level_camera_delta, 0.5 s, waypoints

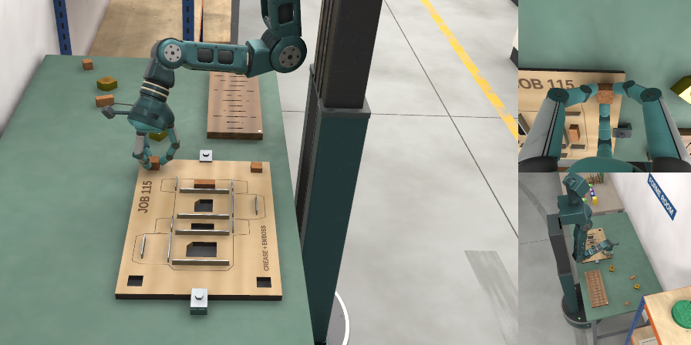R -192 815 1147, -1 100 -1, 44 1 90, 26, tips 0 -20 152, 20 11 152, -18 10 151. Base. Camera 853, 4 59 81, 100 -6 0

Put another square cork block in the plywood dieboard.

R500508500500500500485t501509496i489491494m509496496 B500500500
